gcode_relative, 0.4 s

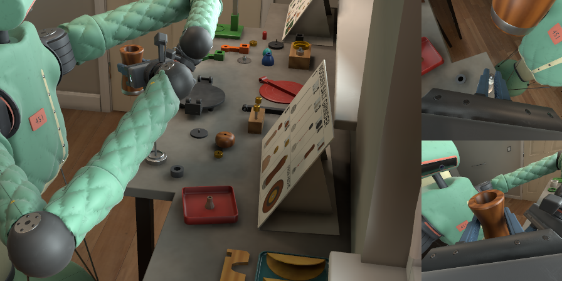R 418 -35 300, -68 70 -19, 72 70 0, 48. L 459 15 158, -40 -59 -70, -83 56 0, 12. Camera 902 -1561 1020, -16 85 -50, 98 19 2

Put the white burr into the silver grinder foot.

T1 G91 G1 X0.0 Y-0.1 Z0.0 A0.0 B0.0 C0.0 S37.6
T2 G91 G1 X0.0 Y0.0 Z-70.2 A0.0 B0.0 C0.0 S8.1
